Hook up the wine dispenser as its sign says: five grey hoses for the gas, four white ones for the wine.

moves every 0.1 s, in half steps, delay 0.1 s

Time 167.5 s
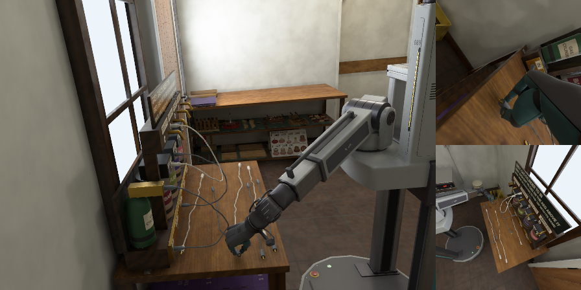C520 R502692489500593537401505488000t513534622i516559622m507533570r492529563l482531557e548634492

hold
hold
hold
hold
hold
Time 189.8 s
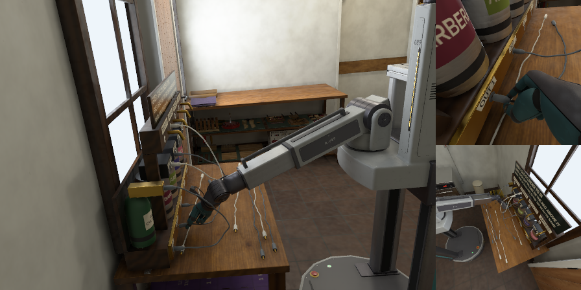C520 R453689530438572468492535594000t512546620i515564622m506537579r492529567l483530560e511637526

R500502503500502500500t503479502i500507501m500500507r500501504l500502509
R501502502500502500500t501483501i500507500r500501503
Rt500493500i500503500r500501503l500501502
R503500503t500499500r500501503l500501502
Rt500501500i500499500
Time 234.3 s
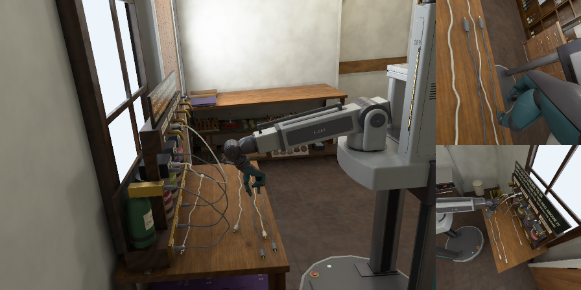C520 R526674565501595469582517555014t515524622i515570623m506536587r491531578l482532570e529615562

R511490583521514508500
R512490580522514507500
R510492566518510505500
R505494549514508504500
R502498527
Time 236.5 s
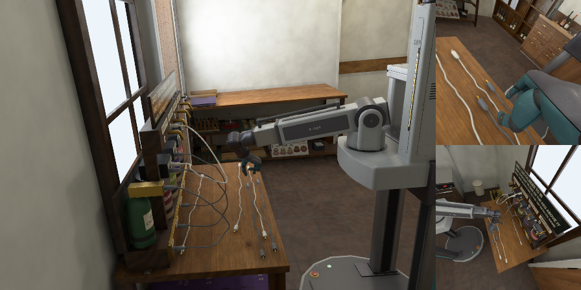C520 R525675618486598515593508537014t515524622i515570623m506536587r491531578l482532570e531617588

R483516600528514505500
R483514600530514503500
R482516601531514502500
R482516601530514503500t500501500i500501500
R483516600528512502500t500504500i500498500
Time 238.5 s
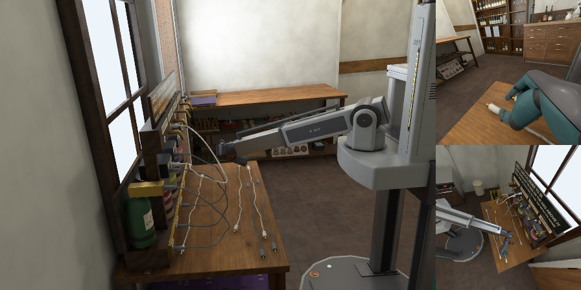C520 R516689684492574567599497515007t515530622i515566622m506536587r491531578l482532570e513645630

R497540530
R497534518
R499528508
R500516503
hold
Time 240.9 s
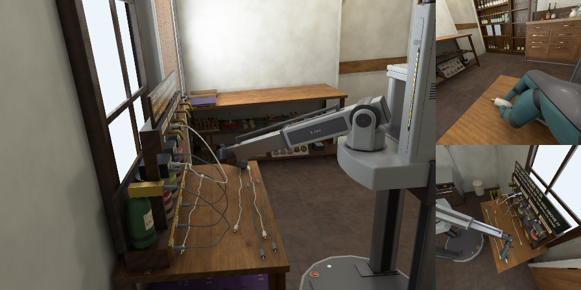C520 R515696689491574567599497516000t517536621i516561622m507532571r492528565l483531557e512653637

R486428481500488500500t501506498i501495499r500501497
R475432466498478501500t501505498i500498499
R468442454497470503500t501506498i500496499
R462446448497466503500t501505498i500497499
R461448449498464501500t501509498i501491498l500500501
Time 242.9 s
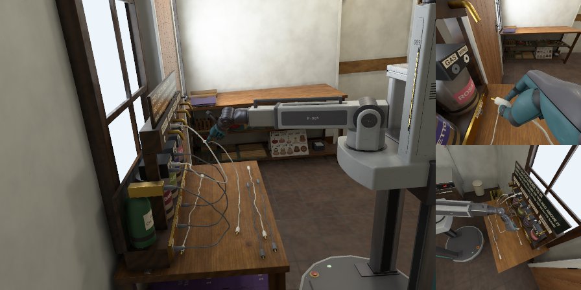C520 R475635637438578506519507598000t517537622i516562622m507532570r492529564l483531556e527596598

R450456458497468500500
R447470472497478500500
R444484485497488500500
R449494494t502516494i503484496
R459500499t501510496i501490498l501500500
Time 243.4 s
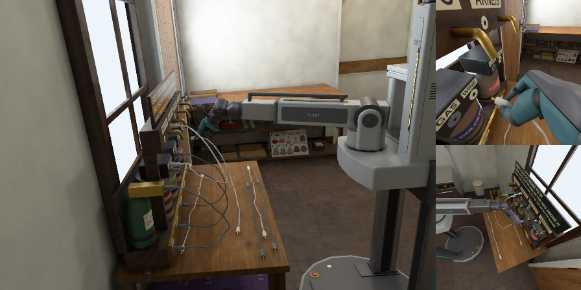C520 R460626628439579492498509600000t517537621i516562622m507532570r492529564l483531556e520587597

R476500500t501508497i501492498
R493500501l501500501
hold
hold
hold
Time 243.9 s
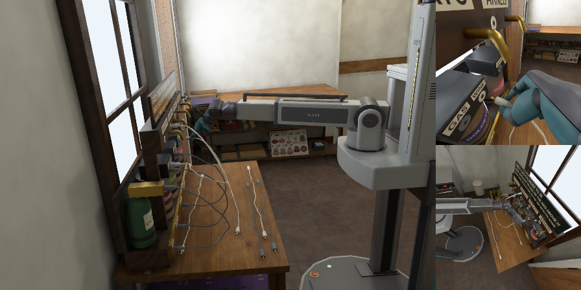C520 R456626628438578491498510600000t517536622i516563622m507532570r492529564l483531556e514587597

R494500502500496500500
R489498502500490500500
R486496502500486500500
R486496502500484500500
R486498502500486500500
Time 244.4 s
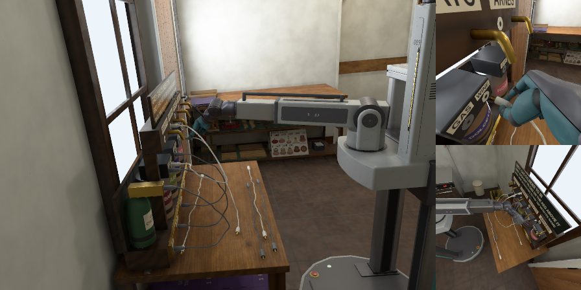C520 R454626628439578487490510599000t517536622i516563622m507532570r492529564l483531556e514586599

R489498502500488500500
hold
hold
hold
R494500500
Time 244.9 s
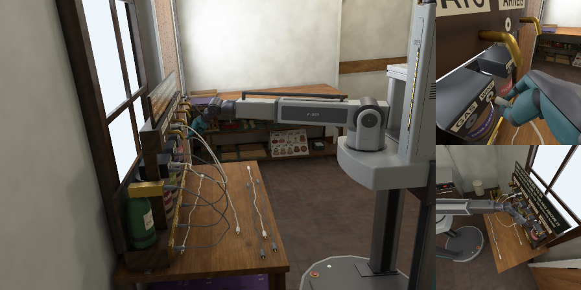C520 R452625628440578482484510598000t517536622i516563622m507532570r492529564l483531556e513586602

R490500501
R489500499
R490500501
hold
Rt502510496i501491498
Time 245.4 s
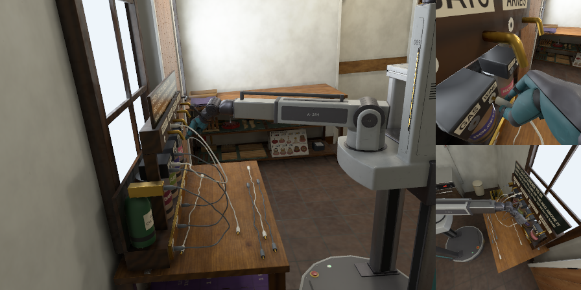C520 R451625628440578482484510598000t517536622i516563622m507532570r492529564l483531556e512586602

Rt503512495i502489497
Rt503514494i502487497
Rt503518492i503482495r500500499
R496500498t504526487i505472490m500500501
R496498498t505528485i506469488
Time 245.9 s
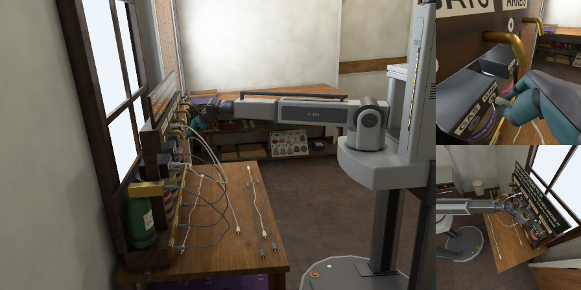C520 R451625628440578482484510598000t517538621i516563622m507532570r492529564l483531556e512586602

hold
Rt504528485m500500499
hold
R494500500
R490500498
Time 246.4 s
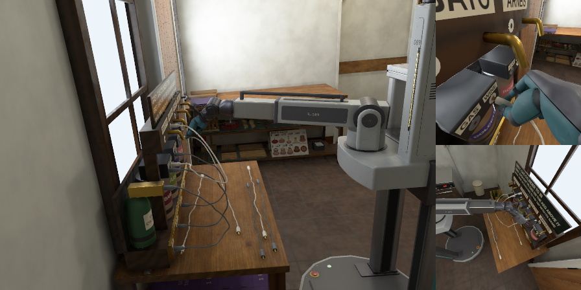C520 R451625628440578483484510598000t518538621i516562622m507532570r492529564l483531556e511586602

R487502498
R483502496
R482502495
R485502495
hold
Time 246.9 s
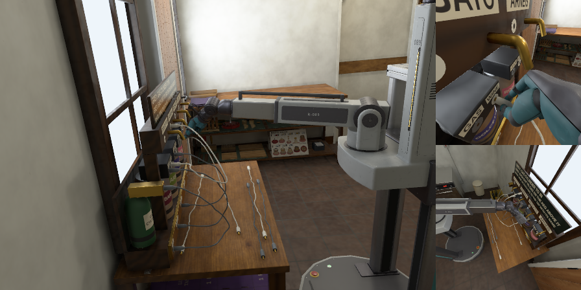C520 R449625628441579483484509598000t517539621i516563622m507532570r492529564l483531556e510586601

hold
hold
R492502497t504521489i504476492
R496502498498502501500t501507497i501492498l500500501
R497502500t500499500i500501500r500500501l500500501
R500500500498502501500r501500500l501500500
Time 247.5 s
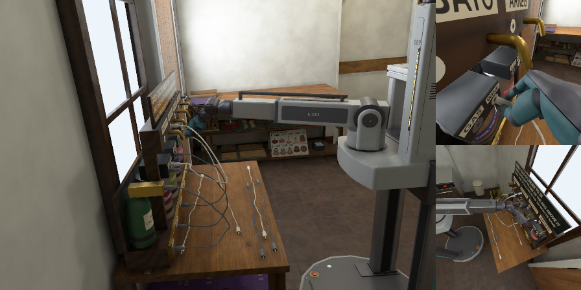C520 R449625628440578483485510598000t517538621i515564622m507532570r492529564l483531557e510585601

Rt500499500r500500499l501500500
R503502500501502502500t500499500i500499500r500500499
R510504499506504500500t500497500i499502500
R517506496510506499500t500491500i500506500m500500504r499500503l500499503
R519506494511506501500t499490500m500501507r499499505l499500509
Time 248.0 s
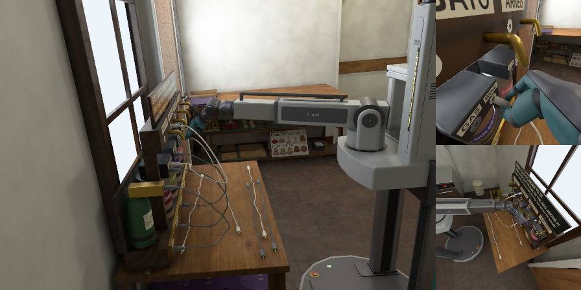C520 R451625628439578487488507599000t516535621i515566623m507532570r492529565l483531556e511586600

R517506496513506502500t499493501i500503500m500503512r499501509l499500507
R511504498i500499500m500502510l500500507
Ri500499500m500502506l500502507
Rm500501503r500501503
Rm499502504r500501503
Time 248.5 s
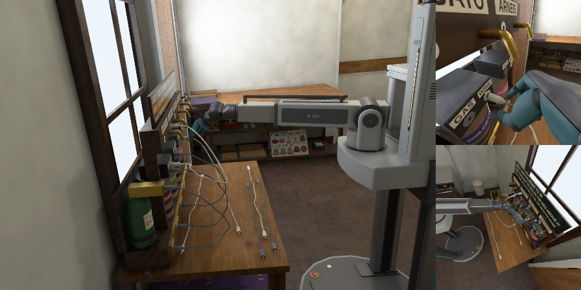C520 R454626627438578494491501600011t516526622i515569623m507535582r491530574l482531567e515589595

hold
Rm500501503r500501502l500501502
R500502500
R500504500t499502500i500496500
Rt499505500i500493499
hold
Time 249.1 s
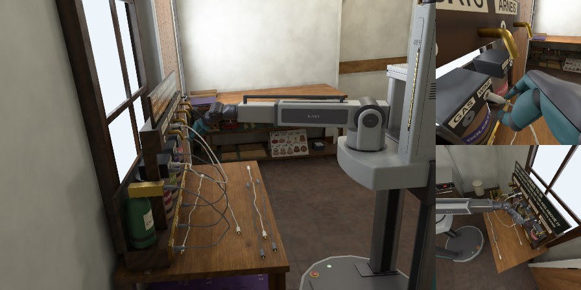C520 R454627627438578494491501600010t515527622i515568623m507536586r492531578l481533570e515589595

Rt500505500i500496499
Rt500504500i500499500
Rt500504500i500501500
Rt500504500
Rt500504500i500500501
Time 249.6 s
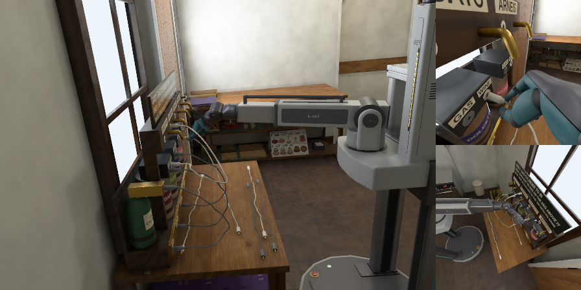C520 R454626627438578494491501600001t515534622i516563622m507536586r492531578l481533570e515589595

Rt500504500i500501500
Rt500504500
Rt500504500i500498500
Rt500504500i501496499
Rt500505500i501495499
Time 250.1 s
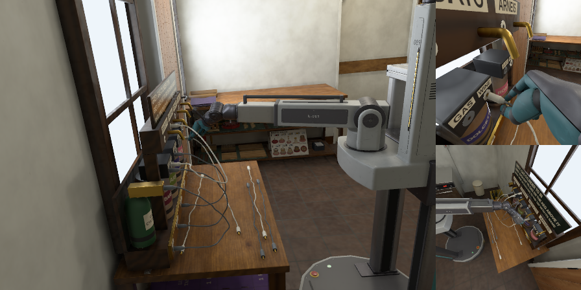C520 R454626627438578494491501600000t515539622i516563622m507537587r492531578l481533570e515589595

hold
Rt500502498i499503500r500500499l501500500
Rt500504497i499502500m500498496r500499496l501499498
Ri500501500l501499497
Rm500498496r500499496l501499496
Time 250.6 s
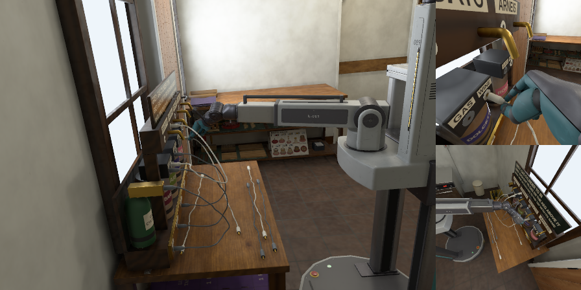C520 R454626627438578494491501600000t516541621i516563622m506537585r492531577l482532569e515589595

Rt499498501i499507501m500500502r500501502l500501502
Rt499502501i499504501
Rl500501504
Rt500504500i500498500
Rt500506499i501496499
Rt500504499i501495499
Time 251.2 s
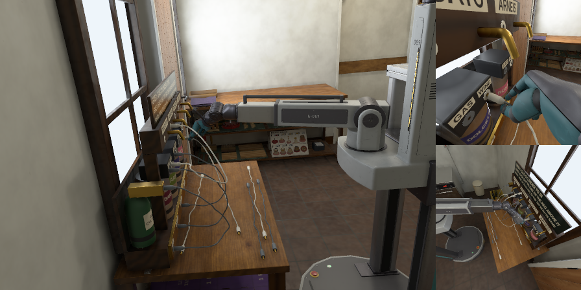C520 R454626627438578494491501600000t515540623i515566623m506537586r492532578l482533570e515589595

Ri500498500
Ri499502501
hold
Ri500499500
Ri501496499
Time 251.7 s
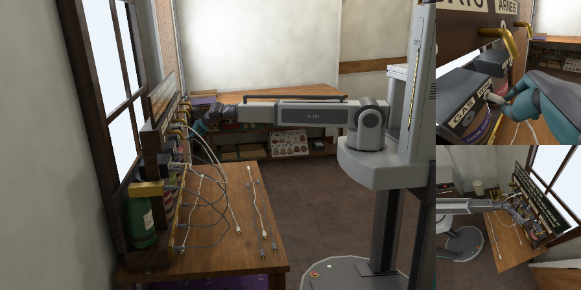C520 R454626627438578494491501600000t516541623i515565623m506537587r492532578l482533570e515589595

Ri501495499
hold
Rt500504498i500504501
Rt501514494i501495499m500498497r500499497l501499498
Rt501515493i501492498m500498496r500499496l501499496
Rt501516493i501489497m500498496r500499496l502499496
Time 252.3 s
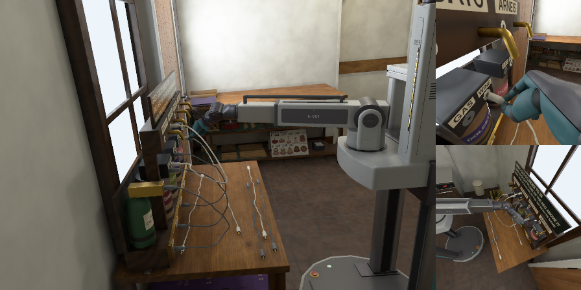C520 R454627627438578494491501600000t516543622i516561622m506537586r492531577l482532569e515589595

Rt501513494i501492498m500498496r500499496l502499496
Rm500498496r500499496l502500496
Rm500498496r500499496l501499496
Rm500498496r500499496l501499496
Rm500498496r500499496l500499496
R497500500m501499496r500499496
R494496500m501499496r500499496l500500498
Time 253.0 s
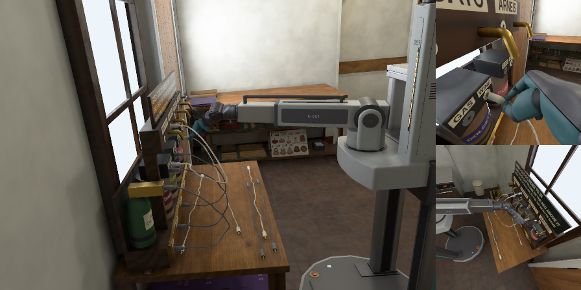C520 R454627627438578494491501600000t516544621i516561622m506536582r492529570l484530561e515589595

R492494499m501499496r500499496l500501498
R485496498t502515493i502489497m500499496r500500496
R479500497t502518492i502486496m500499496
R475502495t503520490i503482494m500499496r500500497
R472504495t505522489i504479493m500499496
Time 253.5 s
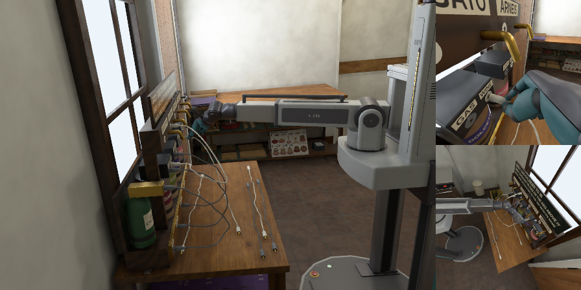C520 R453625627438578494492501600000t514545620i516562622m506537579r492529566l483531557e513588595

R475504495t506524487i504475491l501500500
Rt507524486i505473490
hold
hold
hold
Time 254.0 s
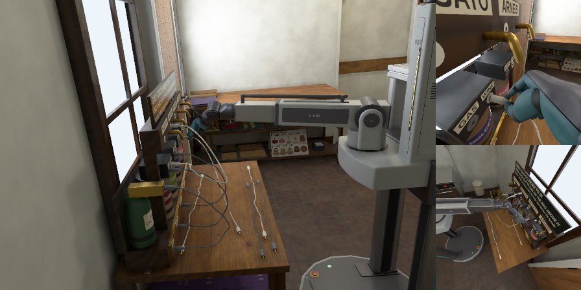C520 R452625627438578495492501600000t509547619i516564622m506537577r492528564l483531556e511588595

hold
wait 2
R484504490t511526486i505470489
R482502489t512527484i506468488
R481502490
R479504492
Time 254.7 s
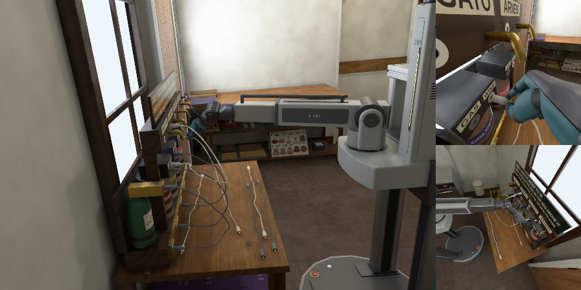C520 R451625627438578495492501600000t507547619i515565623m506537577r492528564l483531556e511588595

R479504492
hold
hold
R479502492
R478502490
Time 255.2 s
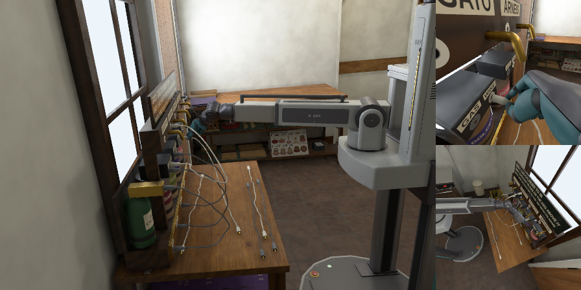C520 R451625627438578495493501600000t507547619i515565623m506537577r492528564l483531556e510588595

R478502490
R482502492
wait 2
Ri506467487m501499499
R486502496498500501500t510522488i505471490m501499500r499501500l500500502
R492502499t508504497i502485496m501499501r499501505l501499505
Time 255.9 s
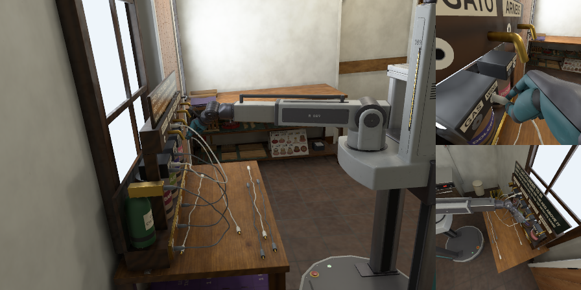C520 R451625626438578495493501600000t508547619i515565623m506537577r492528564l483531556e510588594

R497502503500500503500t507484502i500501500m500499505r499501506l500500508
R500502503500502503500t507479503i500506501m500499509r499502511l499502512
R501500502t507478503i500508501
Rt502487501i500507500r500502506
R504500502t500496500i500502500m500500502
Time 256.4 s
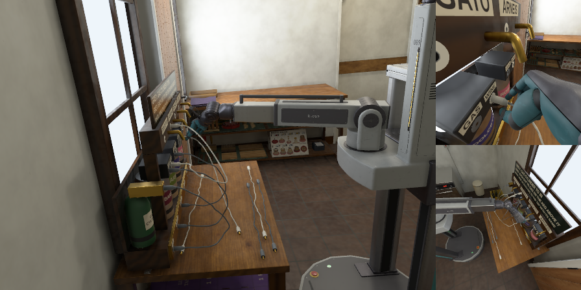C520 R451625627437577496495501600010t515528622i515569623m506536585r491530576l482532567e511588594

R506500500l500500502
Rm500500501
R501500502
hold
hold
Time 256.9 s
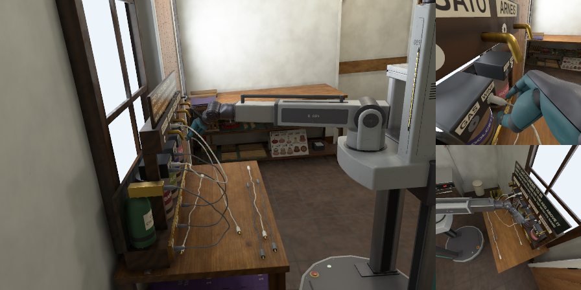C520 R452625627437577496495501600015t515524622i515571623m506536587r492532578l482532570e512588595

R516492500
R537482500
R560478498500496497500
R573486495499490496500
R573518484499480493500
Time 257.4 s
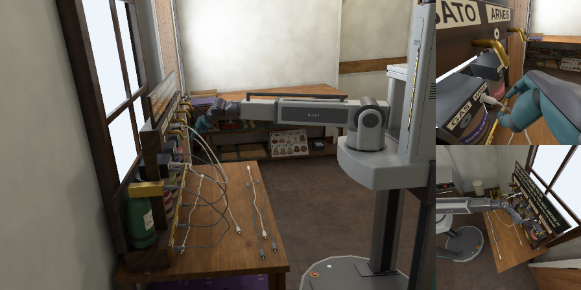C520 R460622627437578495493501600015t515524622i516571623m506536587r492532578l482532570e520585595

R567550473499472490500
R559566470499468490500
R553572470499466490500
R550574467501466489500
R549576468501466489500
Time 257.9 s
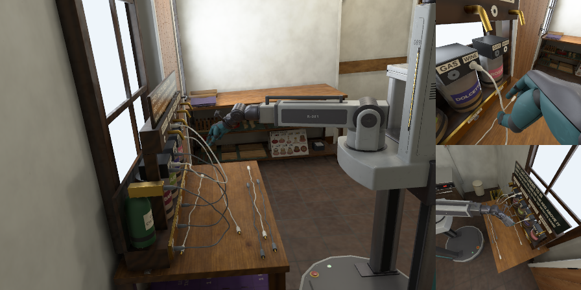C520 R479635619447582480468503595015t515524622i516571623m506536587r492532578l482532570e540594595

R539576469501464489500
R525574468502464490500
R517574464502464493500
R513574460500464497500
R510570451499464498500
